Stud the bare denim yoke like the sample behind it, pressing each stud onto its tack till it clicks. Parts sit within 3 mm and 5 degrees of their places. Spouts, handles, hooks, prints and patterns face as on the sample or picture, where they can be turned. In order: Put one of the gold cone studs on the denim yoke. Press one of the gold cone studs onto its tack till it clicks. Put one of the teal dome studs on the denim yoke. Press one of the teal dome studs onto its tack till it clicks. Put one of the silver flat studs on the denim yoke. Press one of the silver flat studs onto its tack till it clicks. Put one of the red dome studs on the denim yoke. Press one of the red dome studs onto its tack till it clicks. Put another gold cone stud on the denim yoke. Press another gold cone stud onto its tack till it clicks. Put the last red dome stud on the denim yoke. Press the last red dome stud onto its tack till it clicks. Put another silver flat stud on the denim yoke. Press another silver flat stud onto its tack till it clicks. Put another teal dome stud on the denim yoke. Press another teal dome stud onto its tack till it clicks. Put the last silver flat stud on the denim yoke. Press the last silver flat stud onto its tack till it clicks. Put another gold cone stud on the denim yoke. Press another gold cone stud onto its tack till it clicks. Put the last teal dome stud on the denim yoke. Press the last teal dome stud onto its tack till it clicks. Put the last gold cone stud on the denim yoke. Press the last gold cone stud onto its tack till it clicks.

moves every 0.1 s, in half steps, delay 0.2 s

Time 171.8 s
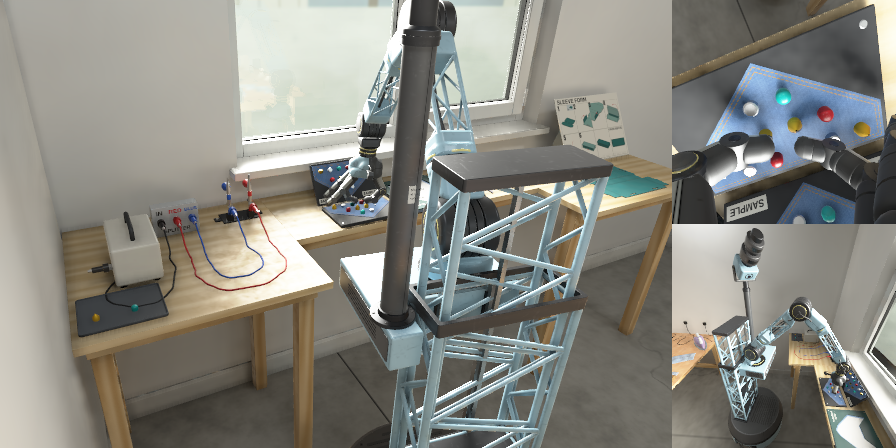C527 R523684654494600500400494492018t500479654i530620661m500520660r470620661e551531579

R497532500r500504496
R494526500t500495508r500503497
R493502498t500494510
R492478500t500492511
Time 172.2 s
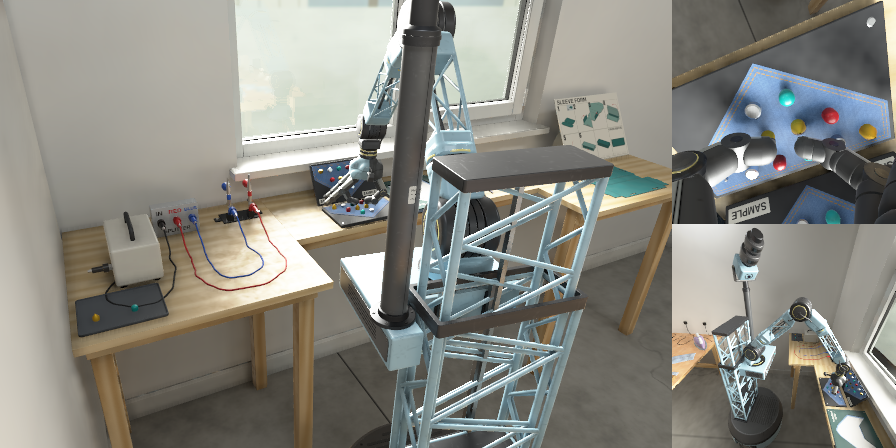C527 R523685654495600500400495493016t500481651i530624657m500521660r470620661e551531579

R494478500t500492510r500503497
Rt500495506r500503497
Rt500501498r500506494
R500498500t500504496
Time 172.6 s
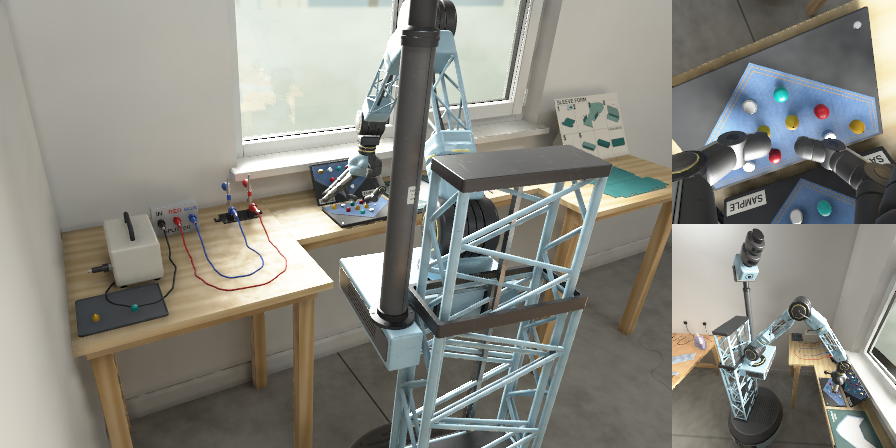C527 R522682654494600500401494492024t500473663i530625657m500521660r470618663e552530577

Rt500504495
hold
R499498499t500499499m500502500
R496488496501500501500
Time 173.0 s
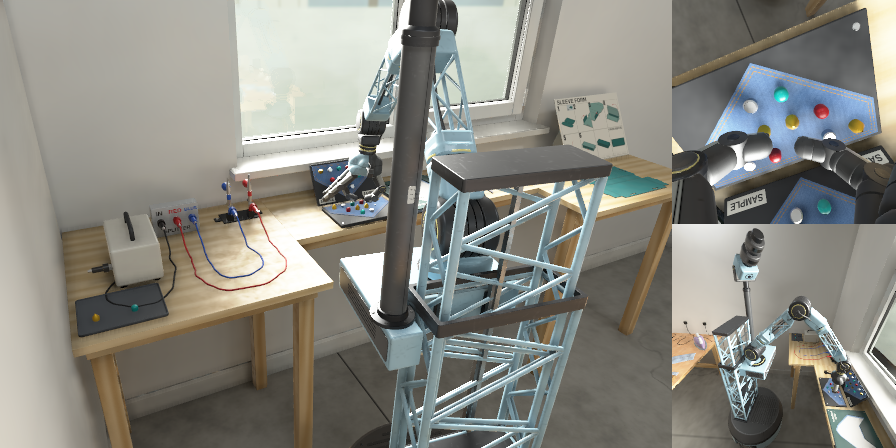C527 R522682654493600499401493492020t500477658i530625657m500521660r470619662e552529577

R488478487503498500500t500498500m500502500
R470476465508496500500
R447482442516492502500
R429488421524486502500
R421494412528480503500
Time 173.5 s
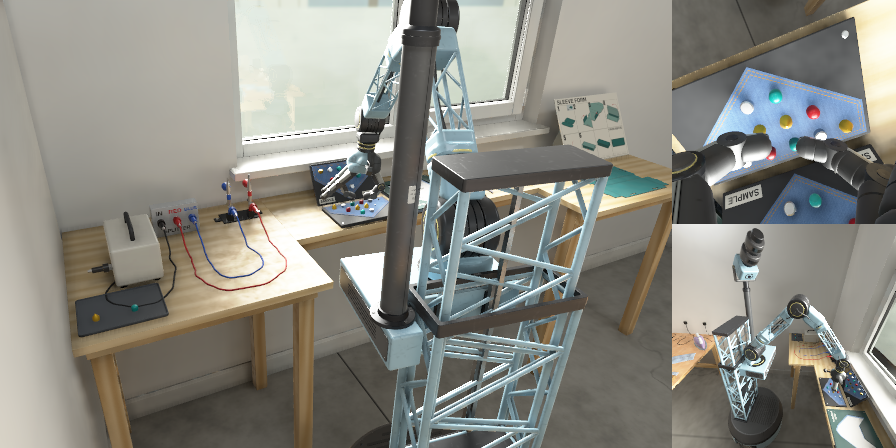C527 R518678650493600503401493490024t500475658i530625657m500523660r470619662e550524570

R415498406527478505500
R417500408521478505500
R418500409514478503500
R417500411507478502500
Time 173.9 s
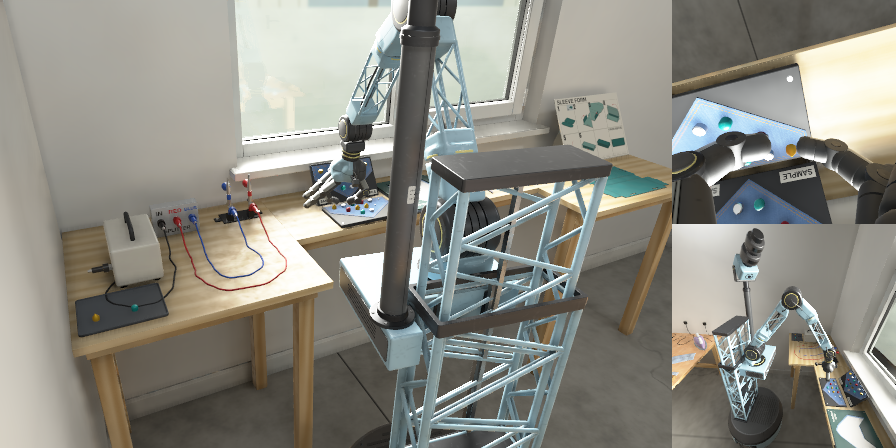C527 R502677633489597520403494476024t500475658i530625657m500523660r470619662e543517556

R417500411503476500500
R417500411500476500500
R417500411497476500500e465494464
R417500411497478500500e465496467
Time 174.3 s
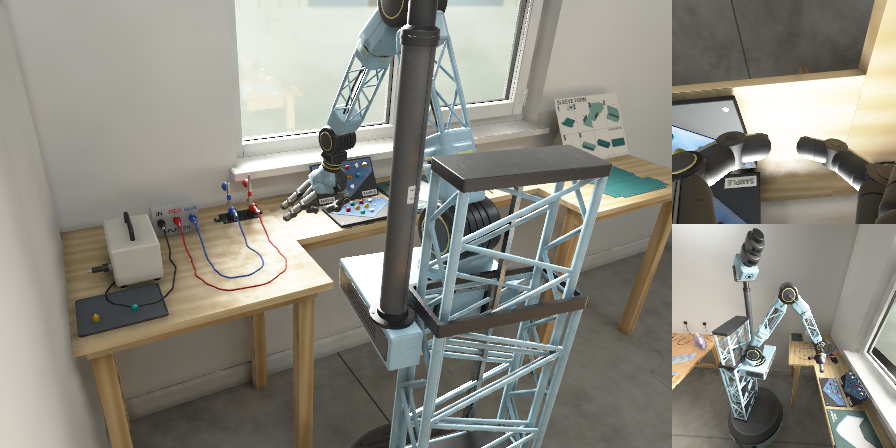C527 R488677617485596523407495463024t500475658i530625657m500523660r470619662e537514548

R417500411497478500500e467498468
R417502411499476501500
R418502412499476501500
R418500412499476501500
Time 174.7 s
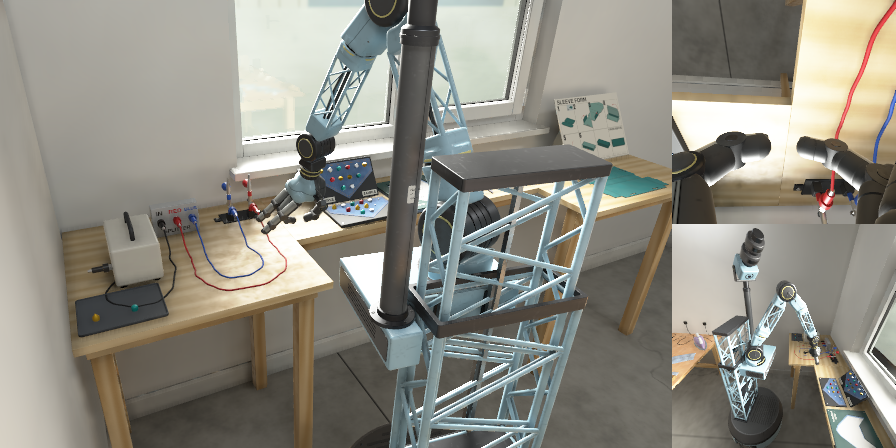C527 R469677597482596519415495447024t500475658i530625657m500523660r470619662e528513539

R418500412499478501500
R417500411500478503500
R417500411500476503500
R417500411500476503500
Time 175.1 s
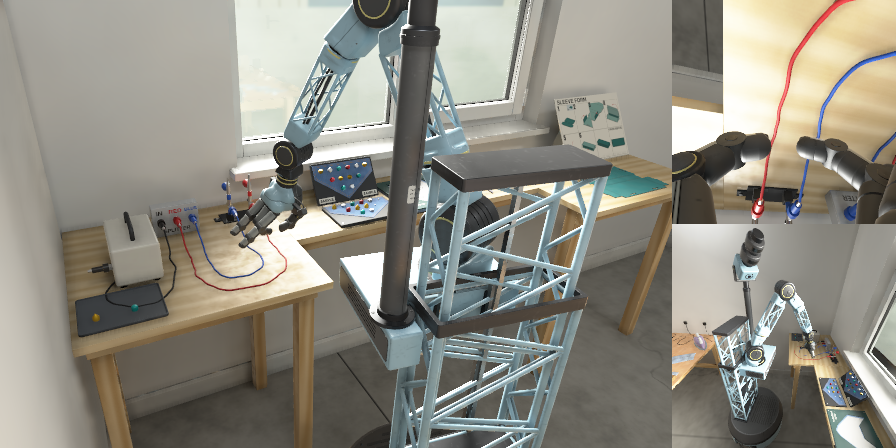C527 R453677579478596516425494434024t500475658i530625657m500523660r470619662e521514533

R418500412500476503500
R418502412501478504500
R418502412501478504500
R418502409501478504500
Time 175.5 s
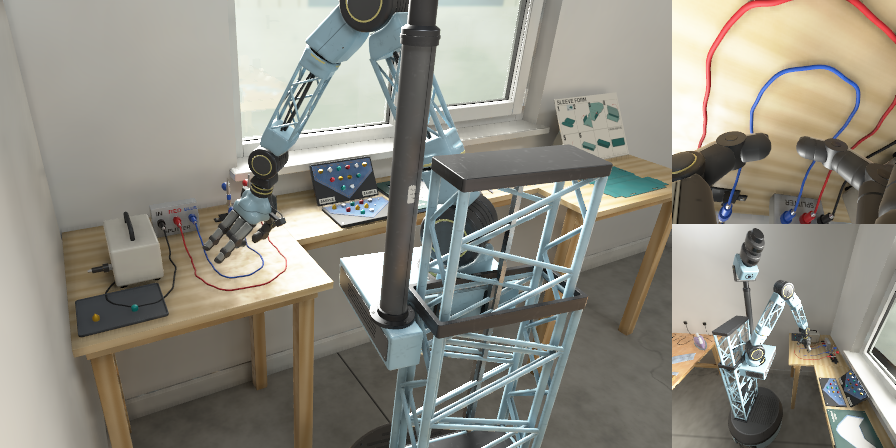C527 R436677561475596513437494423024t500475658i530625657m500523660r470619662e514516527

R417500411500476503500
R418502412500476503500
R417504414500476500500
R418504412497476497500e454526481
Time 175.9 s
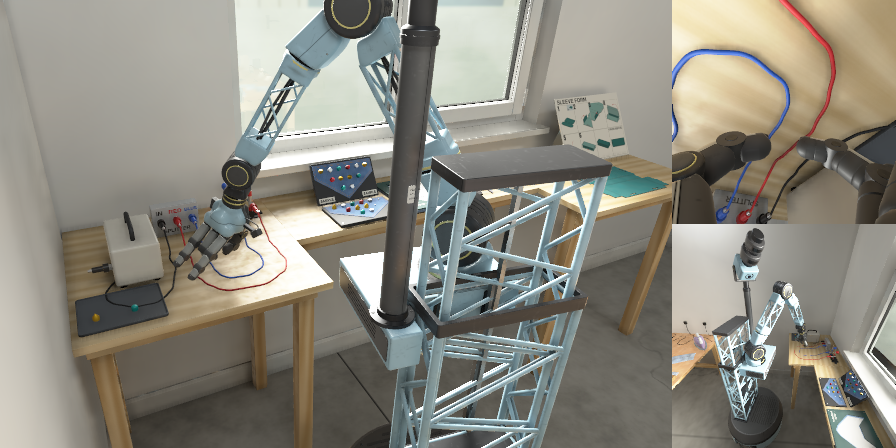C527 R419678543471595509450493413024t500475658i530625657m500523660r470619662e505519522

R417502411496476490500e448532492
R415502415493478484500e442542503
R414504416492478477500
R417506416489478472500
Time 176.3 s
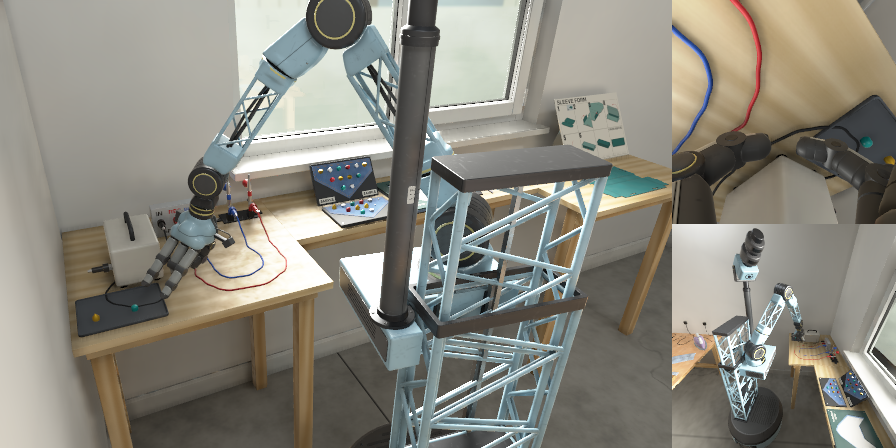C527 R403678525475597503465494407024t500475658i530625657m500523660r470619662e495525519

R421508421491480473500
R428510428492484477500
R447518445495490486500
R467522465497496491500
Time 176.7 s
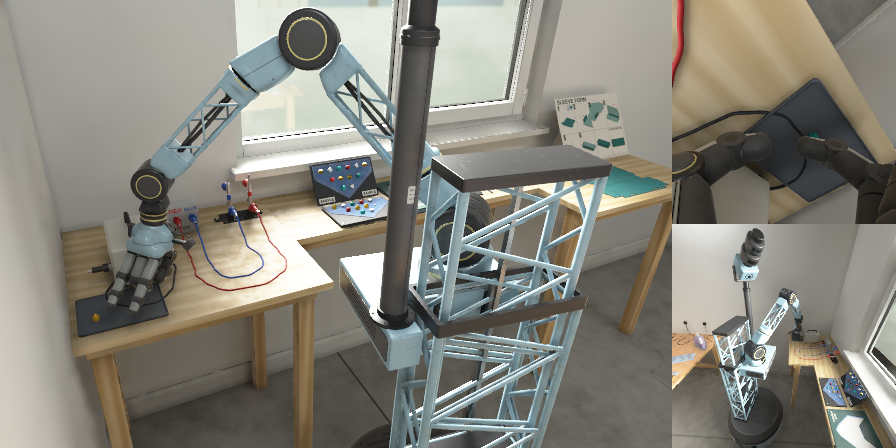C527 R387680508493600495478494403024t500475658i530625657m500523660r470619662e479539520

R486518486
hold
hold
hold
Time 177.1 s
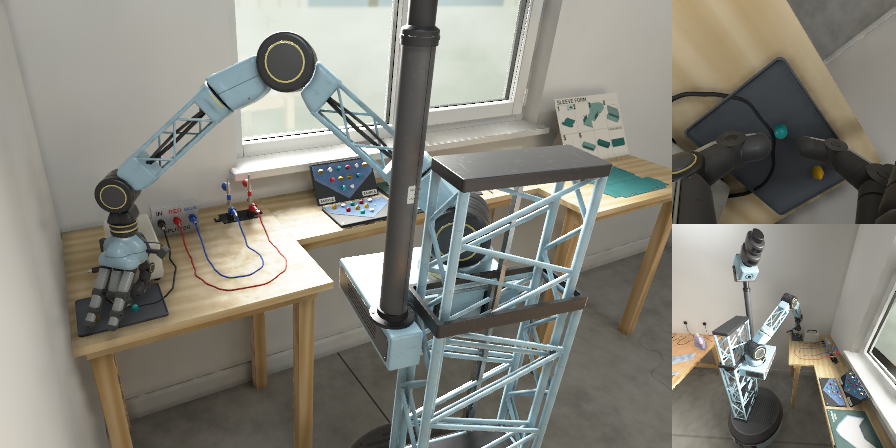C527 R381683502500600494480494402024t500475658i530625657m500523660r470619662e474545519

hold
R500516503t500504500m500496500
R500530506t500506500m500495500
R501534504m500495500
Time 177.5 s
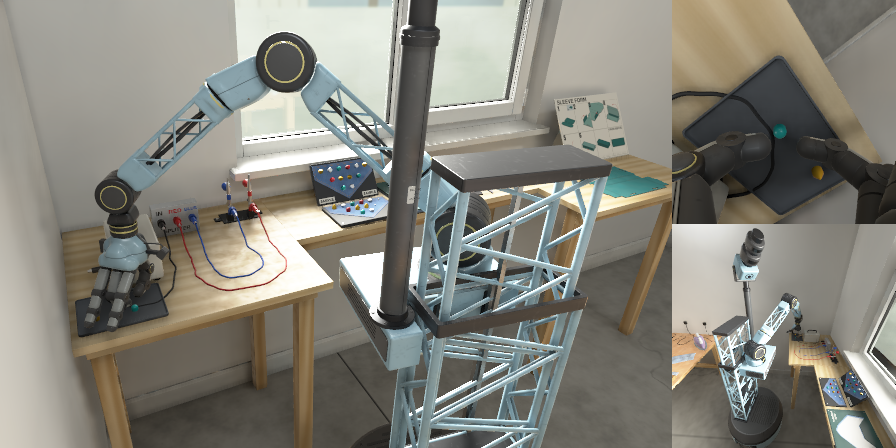C527 R381683502499600493480493402024t500475658i530625657m500523660r470619662e474545519

R501524501t500504500m500495500
R503510500t500503500m500495500
Rt500503500m500495500
R500500500t500504500m500495500
